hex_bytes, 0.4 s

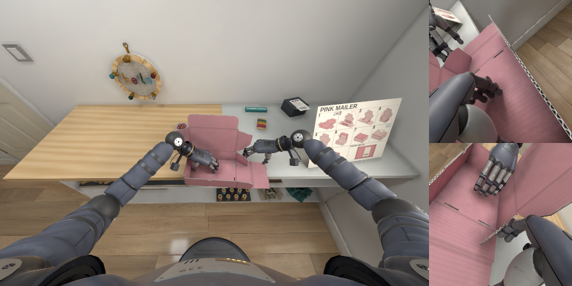R 196 586 388, -17 98 5, -95 -17 25, 80, tips 15 0 124, 23 94 126, 7 94 125, -10 40 66, -21 39 59. L -50 615 345, 1 100 1, -100 1 7, 82, tips 15 1 125, 21 -94 126, 4 -98 125, -12 -97 121, -28 -97 106. Base. Head 0 50. Camera 631, 0 76 64, 100 0 0

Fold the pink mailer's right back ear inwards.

9F292C83F7BD76BAA22AB80080080080580C8018008008008008008008008008008008008008008008004CA8017D07F7800800800800800800800800800800800800800800800800800
